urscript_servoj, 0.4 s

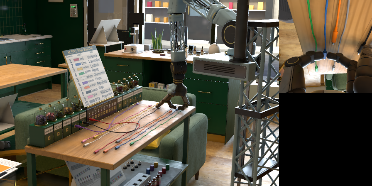R joints 10 58 -2 128 24 -15 -51, 532 -133 890, 13 -16 -98, 95 29 8, 8, tips 0 -17 157, 30 119 161, 0 13 159, -30 120 161. Torso joints 752. Base. Camera -1015 1937 1569, 65 -73 -22, -74 -67 2
servoj([0.1690, 1.0043, -0.0319, 2.2285, 0.4178, -0.2684, -0.8824])
rq_move(242)
set_thumb([0.000, -0.017, 0.157])
set_index([0.030, 0.119, 0.161])
set_middle([0.000, 0.013, 0.159])
set_ring([-0.030, 0.120, 0.161])
set_torso([0.752])
set_base([0.000, 0.000, 0.0000])

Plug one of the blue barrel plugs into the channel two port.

servoj([0.1738, 1.0261, -0.0261, 2.2189, 0.4125, -0.2806, -0.8781])
rq_move(236)
set_thumb([0.000, -0.019, 0.158])
set_index([0.030, 0.124, 0.157])
set_middle([0.000, 0.016, 0.160])
set_ring([-0.030, 0.125, 0.156])
set_base([0.000, 0.000, -0.0001])
